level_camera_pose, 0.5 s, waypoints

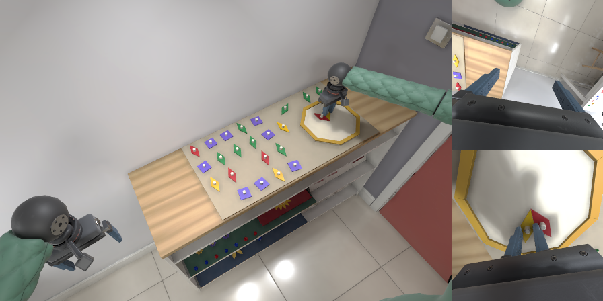R 384 947 859, 1 100 0, -88 1 -47, 23. L -375 666 187, 0 100 0, -83 0 -55, 110. Base. Camera 990, -6 82 57, 100 8 0
R596737465501600500412501453023 L406667297500600500417500445110 B500500500

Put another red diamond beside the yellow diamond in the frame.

R586729457500600500413501452023 L406666297
